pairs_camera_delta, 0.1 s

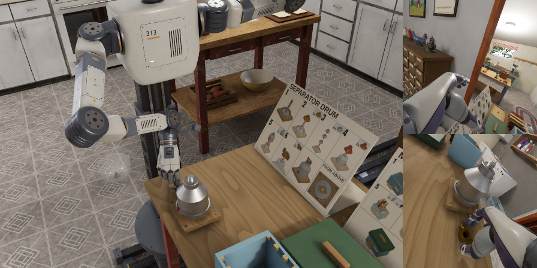R -91 170 1301, 5 83 56, 3 56 -83, 49, tips 15 15 124, 24 79 126, 6 79 126, -10 40 66, -21 39 59. L 277 -418 1082, 6 92 -39, -95 17 26, 96, tips 15 12 123, 21 -106 124, 4 -106 125, -13 -107 122, -28 -104 102. Camera 913, -5 -81 -58

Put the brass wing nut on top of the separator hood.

R: position x=+0 y=+7 z=+5 rotation rx=-0.1 ry=+0.1 rz=+0.0 grip=+1 thumb thumb_x=+0 thumb_y=+0 thumb_z=+0 index index_x=+0 index_y=-1 index_z=+0 middle middle_x=+0 middle_y=+0 middle_z=+0 ring ring_x=+0 ring_y=+0 ring_z=+0 little little_x=+0 little_y=+0 little_z=+0 | L: position x=+0 y=+0 z=+0
